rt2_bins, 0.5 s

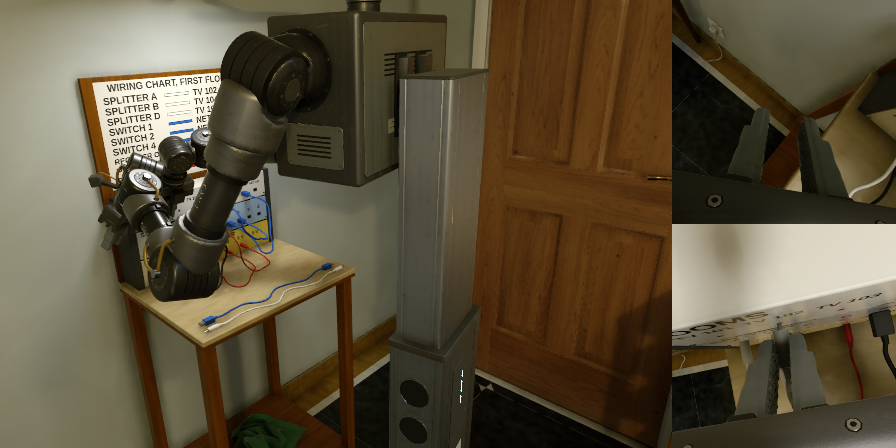R 685 8 210, 48 -11 -87, -20 -98 1, 11. L 597 238 226, 55 17 -82, 30 -96 0, 24. Base. Camera -446 852 656, 52 -78 -35, -84 -55 -3

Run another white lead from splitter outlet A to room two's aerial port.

0 138 126 128 128 128 128 255 128 128 128 128 128 128 200 128 128 128
